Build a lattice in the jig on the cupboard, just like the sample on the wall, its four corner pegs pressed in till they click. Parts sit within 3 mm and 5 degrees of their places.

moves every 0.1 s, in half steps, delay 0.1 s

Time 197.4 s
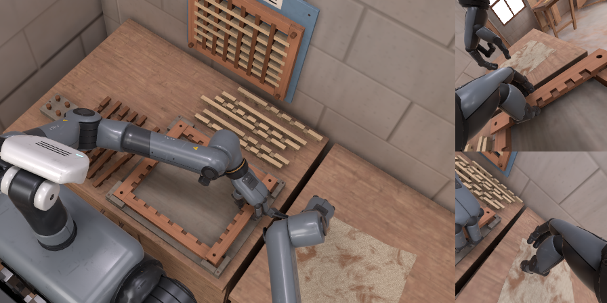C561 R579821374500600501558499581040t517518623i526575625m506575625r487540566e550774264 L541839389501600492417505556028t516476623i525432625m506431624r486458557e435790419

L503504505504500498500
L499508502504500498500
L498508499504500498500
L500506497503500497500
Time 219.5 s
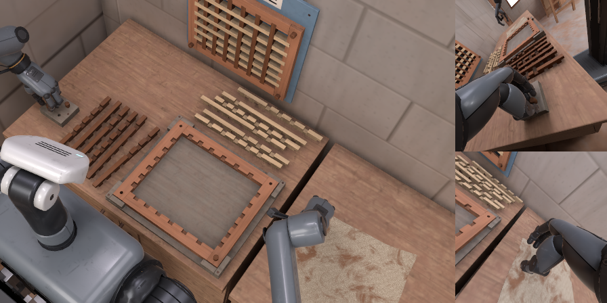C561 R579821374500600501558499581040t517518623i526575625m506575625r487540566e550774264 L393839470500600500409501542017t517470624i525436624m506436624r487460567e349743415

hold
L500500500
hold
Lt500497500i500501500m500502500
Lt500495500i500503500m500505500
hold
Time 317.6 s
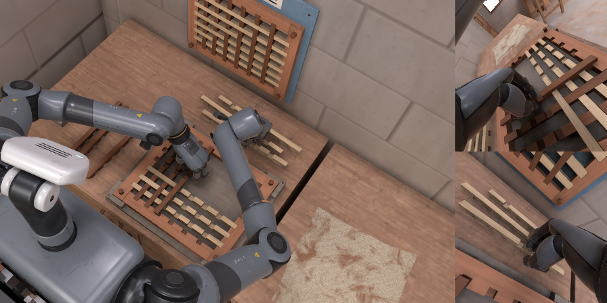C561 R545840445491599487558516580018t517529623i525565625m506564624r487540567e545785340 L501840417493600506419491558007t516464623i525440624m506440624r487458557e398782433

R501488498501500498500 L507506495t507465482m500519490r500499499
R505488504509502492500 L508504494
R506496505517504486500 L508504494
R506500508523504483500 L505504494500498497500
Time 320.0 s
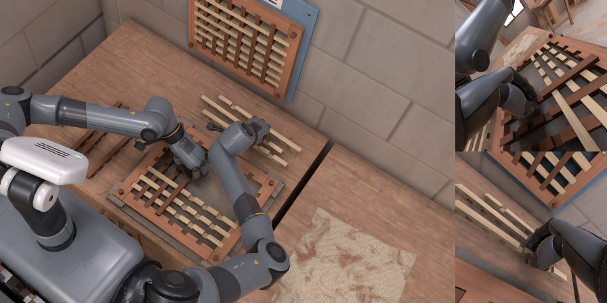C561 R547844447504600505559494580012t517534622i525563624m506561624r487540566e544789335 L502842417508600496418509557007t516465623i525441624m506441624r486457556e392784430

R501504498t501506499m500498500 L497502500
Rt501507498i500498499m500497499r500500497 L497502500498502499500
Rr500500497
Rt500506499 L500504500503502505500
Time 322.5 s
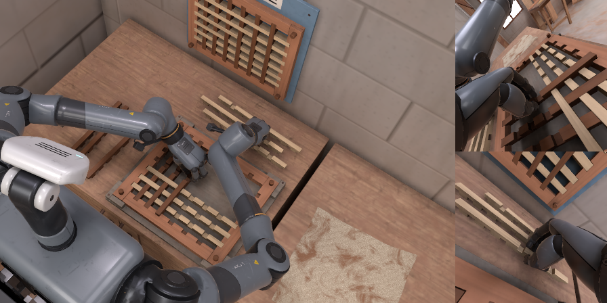C561 R547844447505600505559493580014t517532623i525563624m506561625r487540564e544789335 L501842417507600500419506558007t516465623i525441624m506441624r486457556e392784431

Rt500504499i500498500m500498499r500500499 L503504497504498501500
Rr500501498 L500504497
Rt500502499m500499499
Rt500501500i500501500r500500499
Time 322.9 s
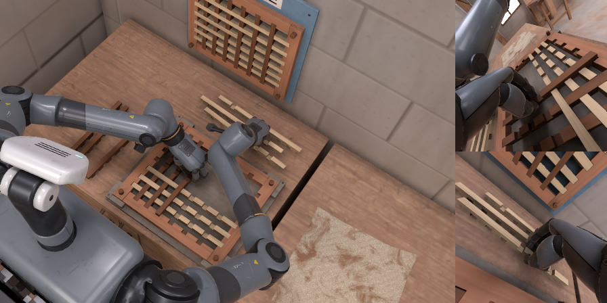C561 R547844447505600505559493580012t517533623i525562624m506560624r487541563e544789335 L502842417507600502418505558008t516465623i525441624m506441624r486457556e392784430

hold
Rr500499501
Rt500501500
L501494498
L500486497
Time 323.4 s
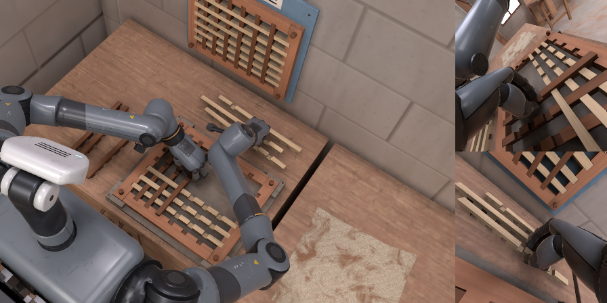C561 R547844447505600505559493580013t517533623i525563624m506561624r487540563e544789335 L501842417507600502418505558008t516465623i525441624m506441624r486457556e392784431

Rt500500499m500500501 L501480498
Rt500499500r500500501 L500478500
L500480500
Rt500503500i500499500m500498499 L500482500502500501500
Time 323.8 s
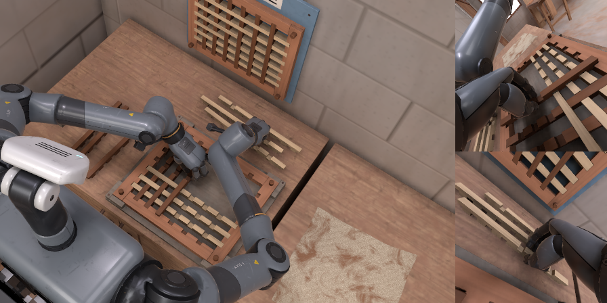C561 R547844447505600505559493580014t517532623i525563624m506561625r487540564e544789335 L501838417507600501419505558008t516465623i525441624m506441624r486457556e392782431

Rt500504499m500500499r500501498 L499486502506500508500
Rm500499499 L497488503511500515500
Rt500501500m500499500 L497490500510500516500
Rm500499500 L497492500510500513500
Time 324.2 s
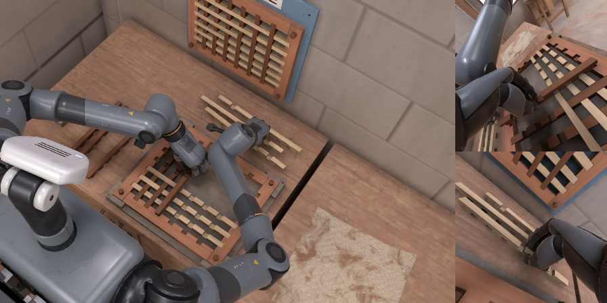C561 R547844447505600505559493580012t517533623i525563624m506561624r487541562e544789335 L501835417500600507419496558008t516465623i525441624m506441624r486457556e395780433

L500498500506502508500
Rr500500501 L500500500
hold
Rt501500500r500499502
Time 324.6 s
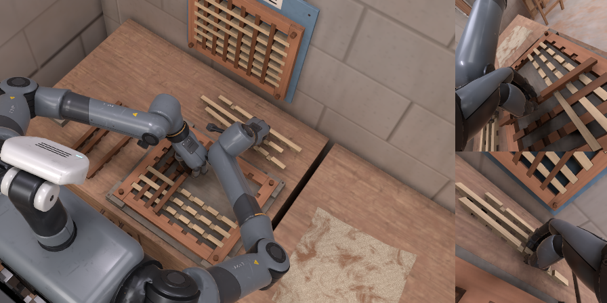C561 R547844447505600505559493580012t517533623i525562624m506561624r487541563e544789335 L500834417495599510419490558008t516465623i525441624m506441624r486457556e396779434

L502502501499500502500
Ri500501500 L504510501496498505500
Rr500500501 L504518501495498509500
Rt499500500 L503518503t507464481i498519491
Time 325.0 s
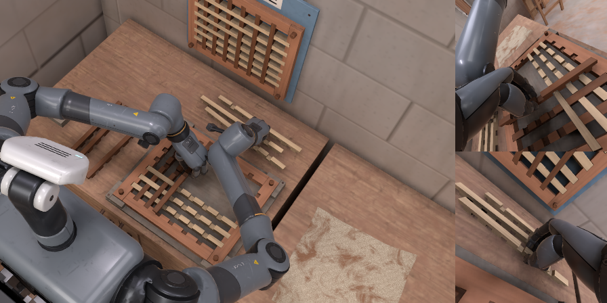C561 R547844447505600505559493580013t517532623i525563624m506561624r487540564e544789335 L501835417492599508419489558008t516465623i525441624m506441624r486457556e398780434

L503512505
L503508503
L500508500
L498510499e499496502
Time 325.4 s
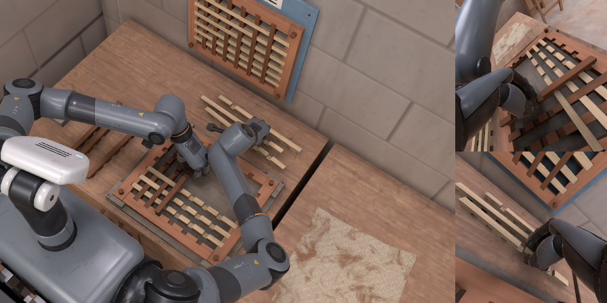C561 R547844447505600505559493580013t517532624i525563624m506561624r487540565e544789335 L501838418490599508419488558007t517465623i525441624m506441624r486457556e399780433

L498510499
L500508500497500500500
L501508498496500502500
L503506497
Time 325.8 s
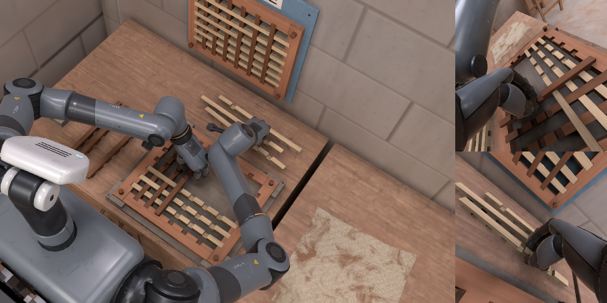C561 R547844447505600505559493580013t517532624i525563624m506561624r487540565e544789335 L501840417490599506419488558007t517465623i525441624m506441624r486457556e400780433

L505504497
L507504495
L508504497
L508504497
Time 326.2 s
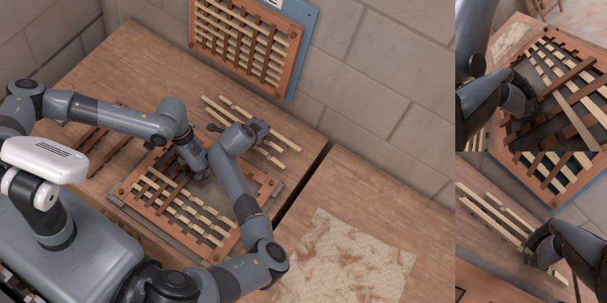C561 R547844447505600505559493580013t517532624i525563624m506561624r487540565e544789335 L502840417490599506419488558007t517465623i525441624m506441624r486457556e401781433

L510502495500498500500
L505502494498498499500
L502502494497500495500
L498502496492500488500i499517493m500516492
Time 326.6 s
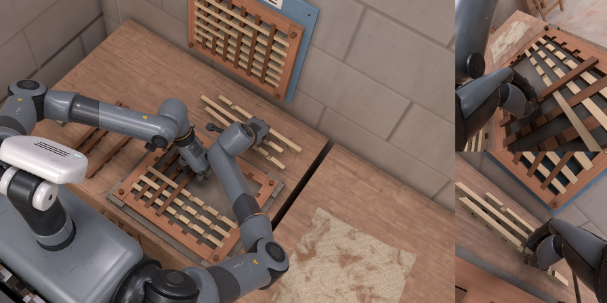C561 R547844447505600505559493580013t517532624i525563624m506560624r487540565e544789335 L502841417490599505419489557008t517466623i524442624m506442623r486457556e401781433

L496502499487500484500
L495502503487500481500
L493502505489500482500
L497500503494500492500
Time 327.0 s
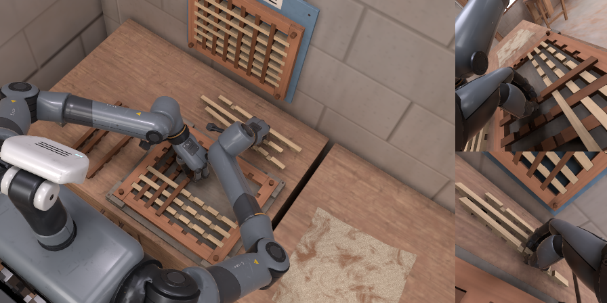C561 R547844447505600505559493580013t517532624i525563624m506560624r487540565e544789335 L502842417502600498418503558008t516465623i525441624m506441624r486457556e394783431

L502502501499500502500
L503502500
L503500500502500501500
hold
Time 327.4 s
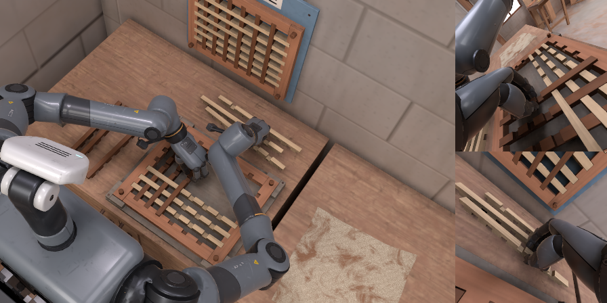C561 R547844447505600505559493580013t517532624i525563624m506560624r487540565e544789335 L502842417502600496419504558008t517465623i525441624m506441624r486457556e395783431

hold
Rt501504499i500498500m500499500 L501502498t505472488i499514494m500513493
Rt502515495i499492498m500493497r500500499 L501504498503500500500t501490497i500505498m500505498
Rt503528488i499486495m500487494r500500497 L501506498t500501500i500499500m500499500
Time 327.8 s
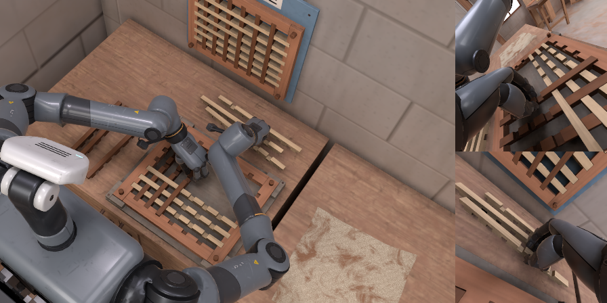C561 R547844447505600505559493580012t517533623i525563624m506560624r487540565e544789335 L502842417502600497419504558008t517466623i525441624m506441624r486457556e395783431

R501506498t505535482i499482493m500482491 L501504498t500501500i500499500
Rr500500497 L500502500t500501500i500498500m500498500
Rt505533483r500500497 L499500502t500501500i500498500m500498500
L499498502t500502499i500496500m500497500
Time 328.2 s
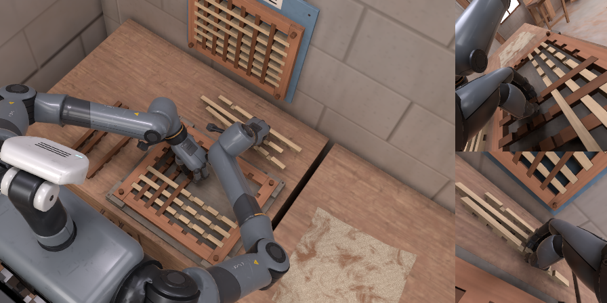C561 R547844447505600505559493580008t517536622i525561624m506559624r487540561e544789335 L502843417502600498419503558013t516469623i525439624m506439624r486457556e395783431

R500504500i499482493r500500497 L499494502i500498500
R500494500 L499482502t500502500r500501502
R500476500 L495468506r500501505
R500448500m500482491r500501499 L473462522r500501505
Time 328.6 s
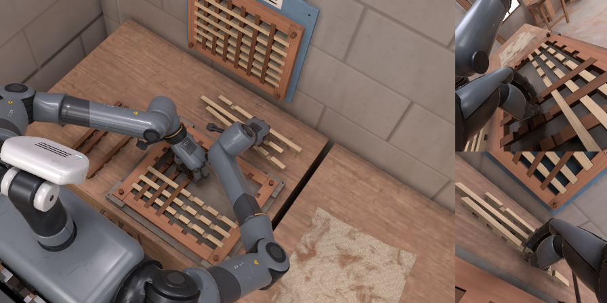C561 R547843447504600504559494580007t517536622i525561624m506559624r487540558e545789335 L501840417502600498419503558017t516471623i525437624m506437624r486457557e394782432

R497428495 L448462539i500499500m500499500r500501505
R481430476499500502500e525480487 L427476551498498499500r500501505
R463442455495500503500r500501499e525486474 L419492557r500501504
R448468434492500503500e519500463 L418500561r500501503
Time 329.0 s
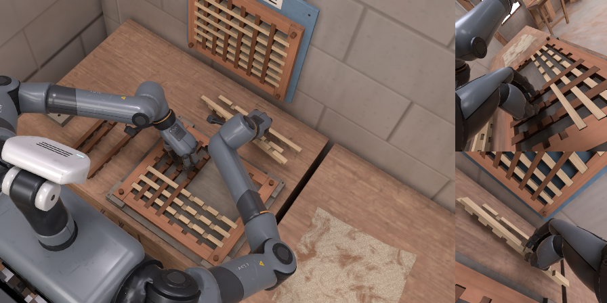C561 R544830444504600504560495580007t517536622i525561624m506559624r487541557e549785332 L489834426503600498418504557019t516471623i525436624m506436624r487459564e381775432

R439488421492498503500e511512457 L420500563r500501502
R436498415490498505500e508516454 L419500560500498500500
R434500414490500505500e505516457 L419500560
R433500416490500505500e503516460 L418502561499498502500
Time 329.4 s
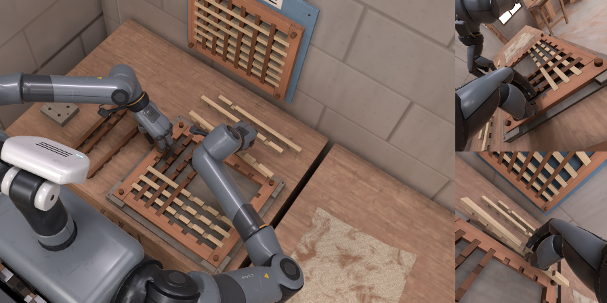C561 R531827427501600499559501581007t517536622i525561624m506559624r487542557e551788322 L472833439504600498418505557019t516471623i525436624m506436624r487460566e369767429

R433502416490500505500e500516463 L418502561499498502500
R434506417490498505500e498516466 L418500561
R440512422490498505500e493518468 L421500561500498500500
R458524448e491516477 L422508560
